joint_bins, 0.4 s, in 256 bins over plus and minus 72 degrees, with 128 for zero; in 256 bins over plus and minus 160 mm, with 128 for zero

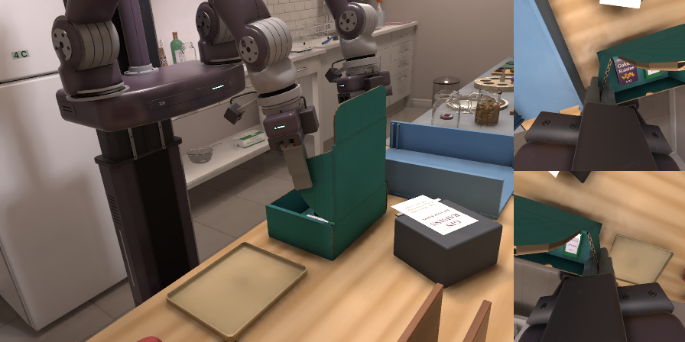R joints -7 38 18 88 10 25 -29, 535 -113 1002, 18 10 -98, 47 -88 0, 6. L joints -6 38 15 91 11 24 -31, 533 120 1007, 19 -10 -98, -47 -88 0, 6. Torso joints 812. Base. Camera 905 -606 1283, -64 67 -39, 75 66 -9

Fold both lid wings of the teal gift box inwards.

122 127 128 130 111 125 176 10 122 127 128 131 110 124 178 13 128 128 128 128
